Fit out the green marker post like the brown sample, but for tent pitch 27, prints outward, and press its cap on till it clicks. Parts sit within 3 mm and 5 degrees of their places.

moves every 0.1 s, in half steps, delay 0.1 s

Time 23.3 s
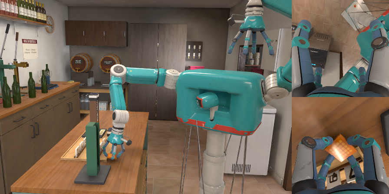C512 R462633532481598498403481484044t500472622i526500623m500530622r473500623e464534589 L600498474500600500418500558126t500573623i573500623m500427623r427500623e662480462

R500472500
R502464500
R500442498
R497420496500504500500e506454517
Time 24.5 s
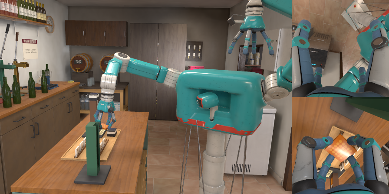C512 R453584516490599502412490547044t500472622i526500623m500530622r473500623e467515586 L600498474500600500418500558126t500573623i573500623m500427623r427500623e662480462

R474402454495554493500e516472456
R473404456495554493500e519476450
R471404456495554493500m499493499e521478444
R473404456495554493500e526480439
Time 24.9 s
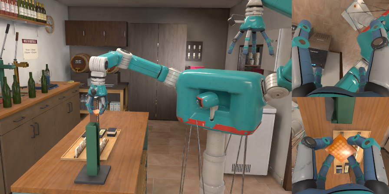C512 R447564506496600501438497578044t500472622i526500623m500530623r473500623e471510575 L600498474500600500418500558126t500573623i573500623m500427623r427500623e662480462

R477414461495550495500e528482437
R480432467495542495500
R483472476496530498500
R488514484498518498500
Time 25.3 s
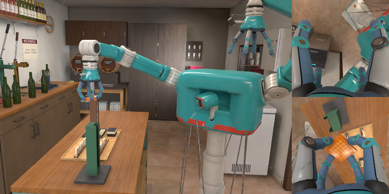C512 R443551498500600498465502594044t500472622i526500623m500530623r473500623e476508563 L600498474500600500418500558126t500573623i573500623m500427623r427500623e662480462

R493550495500510500500
R498566500
R502566502
R502556502
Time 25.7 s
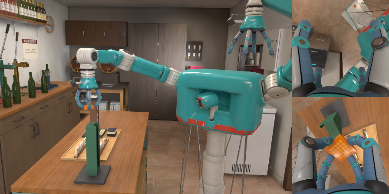C512 R442563497500600498469502595044t500472622i526500623m500530623r473500623e474513564 L600498474500600500418500558126t500573623i573500623m500427623r427500623e662480462

R500542502
R500528502
R502514502
hold
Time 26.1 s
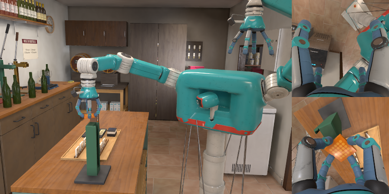C512 R442571498500600498469502595044t500472622i526500623m500530623r473500623e473516565 L600498474500600500418500558126t500573623i573500623m500427623r427500623e662480462

hold
R502496500i491499497m499493498r509499498
R502498500
R504506499498498502500i491499497m499493498r509499497
R508514499496498501500
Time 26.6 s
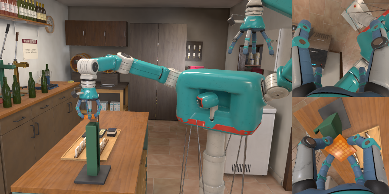C512 R442571497500600497469502595044t500472622i526500623m500530623r473500623e472517565 L600498474500600500418500558126t500573623i573500623m500427623r427500623e662480462

R510516499496498501500e497496510
R508516499i491499497m499493498r508499497
R504514499498500502500i491499497m499493498r508499497
R502512502t500503499i493499498m499495498r507499498
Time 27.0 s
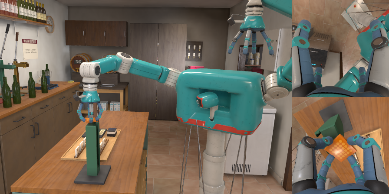C512 R443576497499600495468504595044t500472622i526500623m500530623r473500623e472517566 L600498474500600500418500558126t500573623i573500623m500427623r427500623e662480462

R500504502t500501500i498500500m500498500r502500500
Rt500499500i501500500m500501500r499500500
Rt500498500i502500500m500502500r498500501
Rt500497500i503500500m500503500r496500501
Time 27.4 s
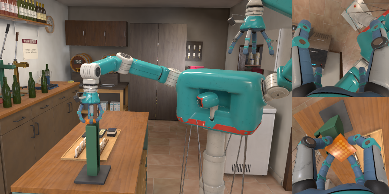C512 R443576496499600495468505595047t500471622i529500624m500532623r473500622e472517567 L600498474500600500418500558126t500573623i573500623m500427623r427500623e662480462

Rt500496500i503500500m500504500r494500501
Rt500495500i507500499m500504500r489500501
Ri506500499m500502500r488500501
Rr487500501
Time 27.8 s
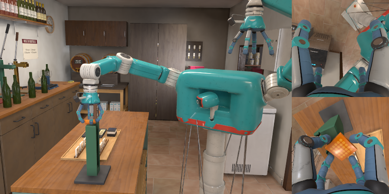C512 R443576496499600495468505595056t500466622i534500623m500535623r469500622e472517566 L600498474500600500418500558126t500573623i573500623m500427623r427500623e662480462

Rt500499501i501500500r488500501
Rt500499501r495500501
Rr502500500
Rt500498500r504500500
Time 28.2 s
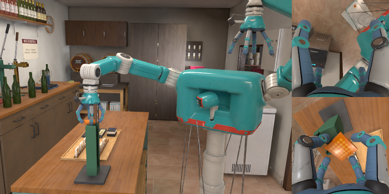C512 R443576497499600495468504595057t500465623i535500623m500535623r460500623e471517567 L600498474500600500418500558126t500573623i573500623m500427623r427500623e662480462

Rr504500500
hold
R500496502t500504500i496500500m500496500r504500500
R502484502t500511500i488500500m500488500r512500500
R502470502t500511500i489500500m500489500r512500500
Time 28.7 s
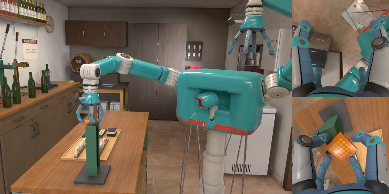C512 R443576497499600495468504595054t500466623i534500623m500534623r465500623e472517567 L600498474500600500418500558126t500573623i573500623m500427623r427500623e662480462

R501450504t500508498i487500496m500487496r514500496
R501442510498502498500t500502500i497500500m500497500r503500500
R496458518485508488500t500508498i488500496m500488496r512500496
R492486527473514474500t500518492i476500488m500476488r524500488
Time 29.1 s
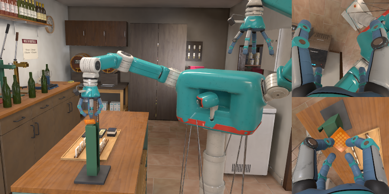C512 R443566498500600493469506595033t500476622i522500622m500522622r477500622e471514570 L600498474500600500418500558126t500573623i573500623m500427623r427500623e662480462

R487506537462518465500t500502499i497500499m500497499r504500499
R487516541457520460500t500493503i511500504m500511504r490500504
R487518541455522458500
R489518541455522458500e484538589
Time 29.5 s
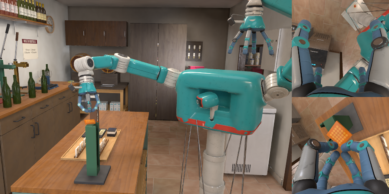C512 R441568504522591464488539591025t500480622i517500621m500518621r483500621e466521589 L600498474500600500418500558126t500573623i573500623m500427623r427500623e662480462

R489520541453522458500
R487522541453524458500m500501501e494554580
R487522541455524458500e498570576
R489520539457522460500e501572567
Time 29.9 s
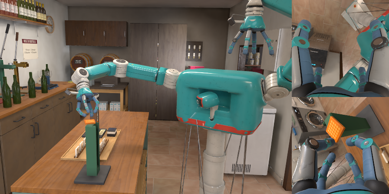C512 R438572512537563432519566572034t500477623i524500623m500524623r477500623e464532606 L600498474500600500418500558126t500573623i573500623m500427623r427500623e662480462

R492518533462518465500e505574555
R494516528468514470500e510586544
R495514524471514472500e513590538 Le500500498
R495516524468516470500e520600535
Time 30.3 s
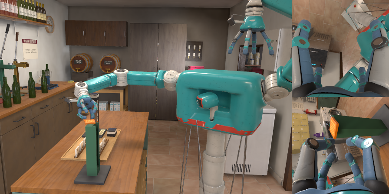C512 R437575518539532414545575549034t500477623i524500623m500524623r477500623e466549616 L600497474500600500418500558126t500573623i573500623m500427623r427500623e663479462

R497518522462518465500e530620530
R499514510467516472500e530598518
R503510492480510483500e518562498
R510502471491504493500e508538483
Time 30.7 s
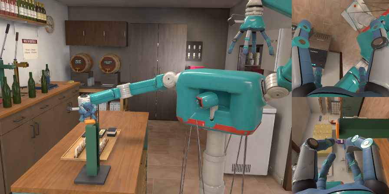C512 R436579521532504405565572525034t500477623i524500623m500524623r477500623e472568620 L600498474500600500418500558126t500573623i573500623m500427623r427500623e662480462

R515498460496502498500e505530476
R515496460e503526474
R512498467e503524476
R509498481e502516484
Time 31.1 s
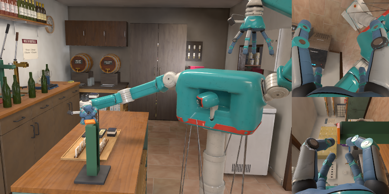C512 R438579513531500405567571522034t500477623i524500623m500524623r477500623e472574615 L600498474500600500418500558126t500573623i573500623m500427623r427500623e662480462

hold
hold
hold
R501496492
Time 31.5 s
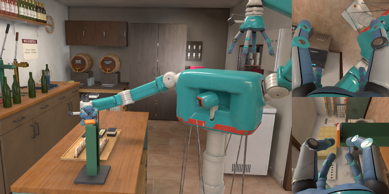C512 R439579511531500405567571522034t500477623i524500623m500524623r477500623e473575614 L600498474500600500418500558126t500573623i573500623m500427623r427500623e662480462

R500494484e500510482
R503492476e503518476
R503494474500500498500e504518472
R505494474e503514474
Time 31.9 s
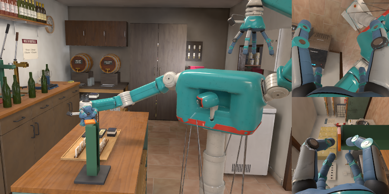C512 R439578507531500405567570522034t500477623i524500623m500524623r477500623e473578609 L600498474500600500418500558126t500573623i573500623m500427623r427500623e662480462

R509496477e503512478
R509496481
R506496485t500504500i497500500m500495500r503500500
R503498492t500505500r504500500
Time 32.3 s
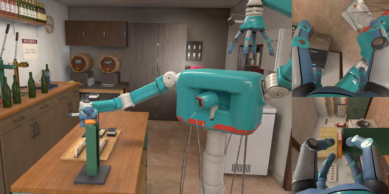C512 R440578502531500405568570522032t500477623i524500623m500523623r477500623e473579606 L600498474500600500418500558126t500573623i573500623m500427623r427500623e663479462

R502498498i496500500m500495499r504500500
Rt500505500i496500500m500494499r504500500
Rt500505500i496500500m500495500r504500500
Rt500505500i496500500m500496500r504500500
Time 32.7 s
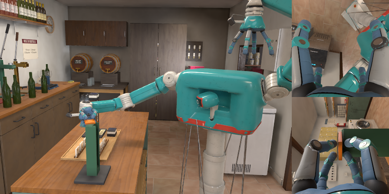C512 R440578502531500405568570522019t500484623i519500623m500516623r482500623e473579605 L600498474500600500418500558126t500573623i573500623m500427623r427500623e663480462

Rt500505500i496500500m500496500r504500500
Rt500505500i496500500m500495500r505500500
Rt500505500i496500500m500495500r505500500
Rt500500499i496500500m500495500r505500500
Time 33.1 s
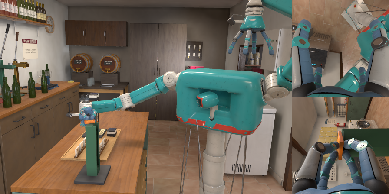C512 R440578502531500405568570522011t500489624i515500623m500513624r486500623e473579605 L600498474500600500418500558126t500573623i573500623m500427623r427500623e663479462

Rt500501499i499500500m500498499r501500499
Rt500507497i492500496m500490495r508500496
Rt500512494i486500492m500484490r515500491
Rt500515492i482500489m500480488r519500489
